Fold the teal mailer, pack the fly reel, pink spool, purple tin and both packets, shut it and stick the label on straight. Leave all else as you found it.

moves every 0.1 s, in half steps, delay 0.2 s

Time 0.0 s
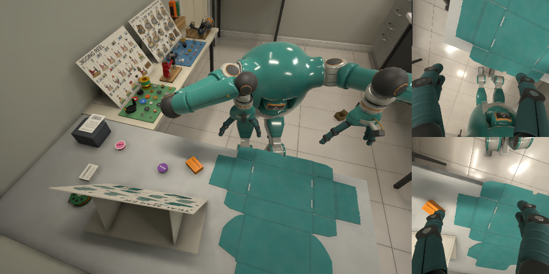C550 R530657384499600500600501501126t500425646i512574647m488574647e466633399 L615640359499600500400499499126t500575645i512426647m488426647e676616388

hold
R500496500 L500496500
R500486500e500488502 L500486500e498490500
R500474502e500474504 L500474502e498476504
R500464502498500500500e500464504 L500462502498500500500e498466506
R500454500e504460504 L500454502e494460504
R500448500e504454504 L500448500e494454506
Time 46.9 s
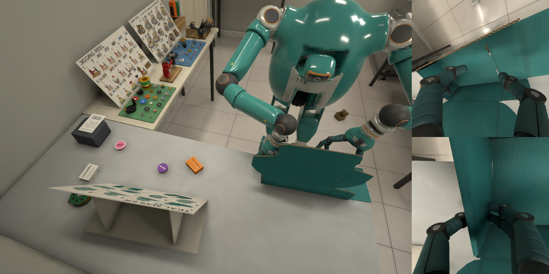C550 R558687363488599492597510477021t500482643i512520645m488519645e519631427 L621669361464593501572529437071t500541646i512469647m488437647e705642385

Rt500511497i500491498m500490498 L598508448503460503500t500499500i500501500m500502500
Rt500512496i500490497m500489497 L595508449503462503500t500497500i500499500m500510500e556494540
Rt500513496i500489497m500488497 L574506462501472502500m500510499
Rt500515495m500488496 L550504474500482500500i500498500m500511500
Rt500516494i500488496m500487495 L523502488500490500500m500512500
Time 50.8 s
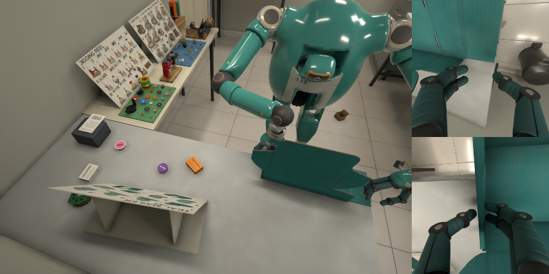C550 R558682370493600494595505469018t500483643i512518645m488518645e515631431 L644680322462592492588533466044t500531645i512470646m488470647e714639387

R489448506i500502501m500503501e476458498 L426510493
R487482506e480468503 L439504506
R483518506e487494511 L458500508
R491534503t500499500 L480502505
R498528501 L492500503500500500500
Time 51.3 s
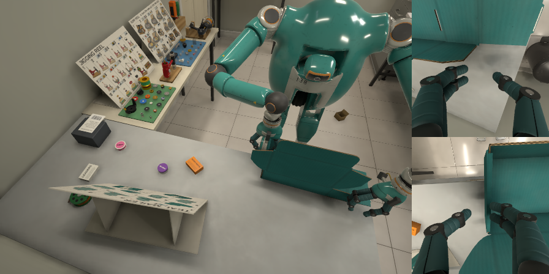C550 R554672373498600495595500469033t500475645i512525646m488525647e508624433 L628684317462592492587533464044t500531645i512470646m488470647e698639380

R498528501i500501502 L499500498
hold
Ri500504505
Ri500505505
Ri500506506
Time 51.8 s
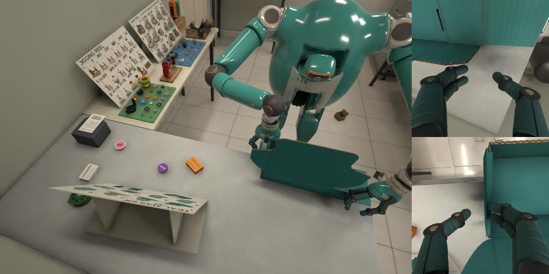C550 R554674373500600494595498469032t500474645i512522643m488525647e508625434 L626684318462592492587533464044t500531645i512470646m488470647e696639380

Ri500507506
Ri500508506
hold
Ri500509506
Ri500510506
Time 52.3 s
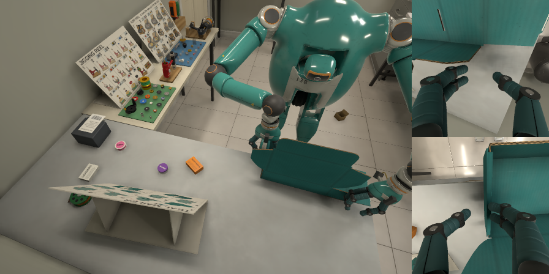C550 R554674373501600494595498469032t500474645i512522645m488525647e508625434 L626684318462592492587533464044t500531645i512470646m488470647e697639380

L499498496
Ri500511505 L496498495
Ri500512505
hold
Ri500513505
Ri500514505
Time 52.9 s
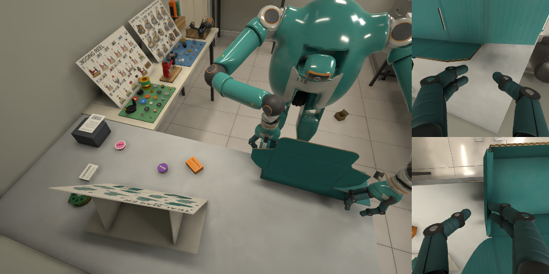C550 R554674373501600494595497469032t500474645i512522646m488525647e507625434 L626684318462592492587533464044t500531645i512470646m488470647e696639380

hold
R500514500t500492500i500524503m500508500
R508492497t500487500i500532502m500513500
R531482485496500506500i500533500
R559478469489500506500i500504498 L500496500
R576496462487502504500i500490498 L499500504
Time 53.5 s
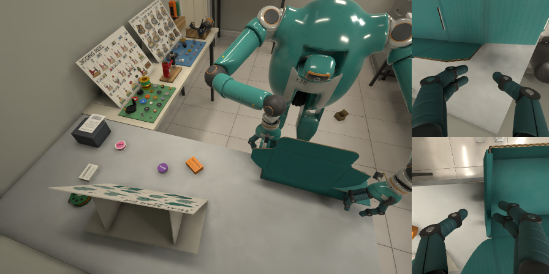C550 R555673373499600495595499469056t500466645i512545649m488533647e508625433 L626684317462592492587533464044t500531645i512470646m488470647e696639380

R579510458487502504500i500486499 L497504503
R573522460486500503500 L496504501
R568538464486500503500 L496504501500502500500
R550556474 L497502503
R531574485496500501500
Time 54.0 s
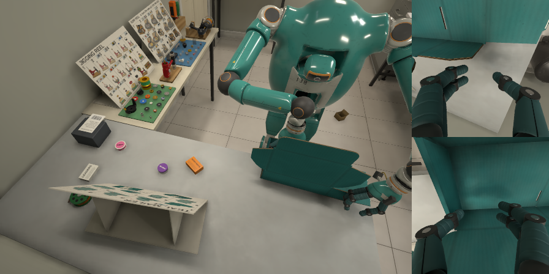C550 R575674362496598483595499468060t500461645i512539647m488537647e521626423 L625684318462592492587533464044t500531645i512470646m488470647e696639380

R513578496 L499502503
R506566500
R504550499 L507502508
R504534499 L524504521
R501526502 L532504538
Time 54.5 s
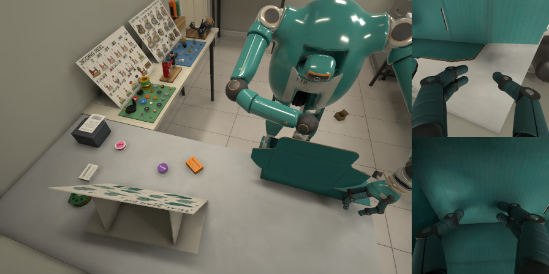C550 R581691359495598480595499468059t500461645i512539647m488537647e529634422 L625684318462592492587533463044t500531645i512470646m488470647e696639380

R497526503 L529504554
Rt500500501 L517502564
Ri500504502 L502502567
L482500565498500501500
Ri500505502 L465498558496500501500i500500501
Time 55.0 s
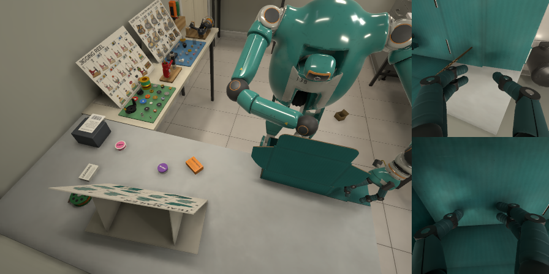C550 R582691358496598479595498469059t500460645i512535645m488537647e530635422 L631684331462592492587533463044t500531645i512470646m488470647e707643386

Ri500506503 L449498549494502502500
Rt500501501 L438498536494502502500e470524506
Ri500507503 L437498521494500502500i500499500
L441500507496500501500
Ri500508503 L466484501m500498500
